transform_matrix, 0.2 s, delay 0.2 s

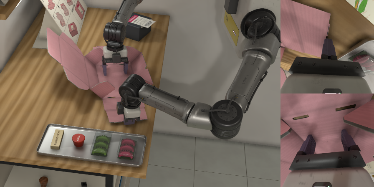R 558 11 17, -1 13 -99, -100 -10 0, 76. L 524 337 19, 2 -17 -98, -10 98 -17, 0. Base. Camera 664 1615 1123, -11 -79 -60, -99 10 5
right matrix: 0.097 -0.995 -0.012 0.558 -0.987 -0.097 0.126 0.011 -0.127 0.000 -0.992 0.017; gripper: 0.076
left matrix: -0.995 -0.097 0.016 0.524 -0.098 0.980 -0.172 0.337 0.001 -0.173 -0.985 0.019; gripper: 0.000
base: 0.000 0.000 0.000

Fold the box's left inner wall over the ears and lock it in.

right matrix: 0.098 -0.995 -0.018 0.555 -0.986 -0.099 0.137 0.012 -0.139 0.004 -0.990 0.008
left matrix: -0.996 -0.074 0.059 0.524 -0.095 0.788 -0.608 0.327 -0.001 -0.611 -0.792 0.027
